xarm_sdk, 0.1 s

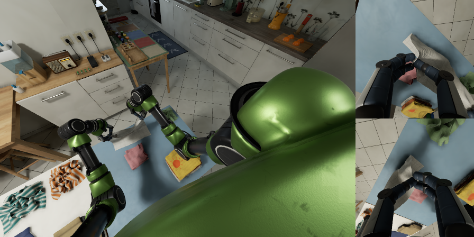R 563 -82 1010, 0 0 -100, -74 -67 0, 0, tips 0 -4 142, 12 5 145, -12 4 144. L 570 132 975, 0 -1 -100, 54 -84 1, 0, tips 0 6 142, 12 -7 144, -12 -7 144. Base. Camera 91 -39 1649, 43 -31 -85, -58 -82 0
right.set_servo_cartesian([562.6, -81.8, 1009.7, 179.9, 0.3, -47.9])
right.set_gripper_position(0)
right.move_thumb(0.0, -3.8, 142.3)
right.move_index(11.5, 5.4, 144.8)
right.move_middle(-11.5, 4.2, 144.1)
left.set_servo_cartesian([570.0, 132.3, 974.6, 179.6, 0.1, 33.0])
left.set_gripper_position(0)
left.move_thumb(0.0, 6.3, 141.9)
left.move_index(11.5, -7.2, 144.3)
left.move_middle(-11.5, -7.2, 144.3)
base.move(0.0, 0.0, 0.0)

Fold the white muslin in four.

right.set_servo_cartesian([584.6, -83.4, 994.1, 180.1, 0.1, -47.9])
right.move_thumb(0.0, 1.9, 139.6)
right.move_index(11.5, -0.7, 142.2)
right.move_middle(-11.5, 0.2, 142.2)
left.set_servo_cartesian([591.4, 131.7, 961.0, 179.8, -0.1, 32.0])
left.move_thumb(0.0, 1.7, 139.9)
left.move_index(11.5, -2.5, 142.3)
left.move_middle(-11.5, -2.6, 142.4)
